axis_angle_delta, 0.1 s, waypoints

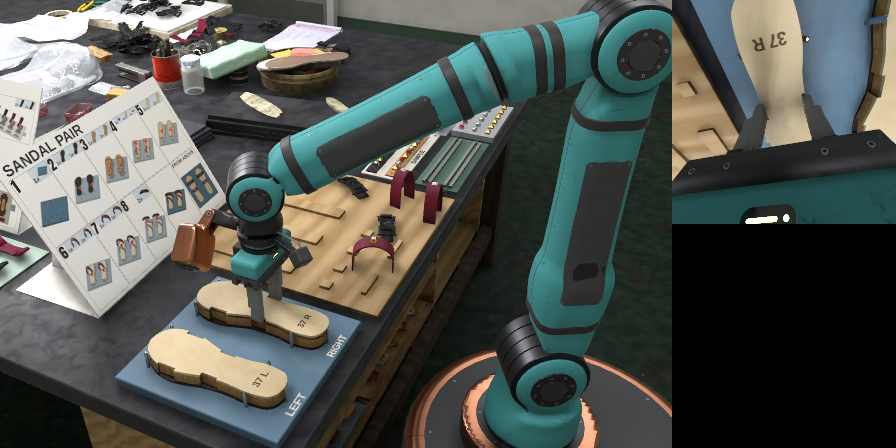R 484 236 57, 0 -1 -100, 1 100 -1, 46. Camera -9 988 805, 36 -75 -55, -90 -43 -1

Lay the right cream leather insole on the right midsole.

position: 0.1 0.0 -0.4; rotation: 0.94 0.18 0.29 0.4; gripper: 4.1
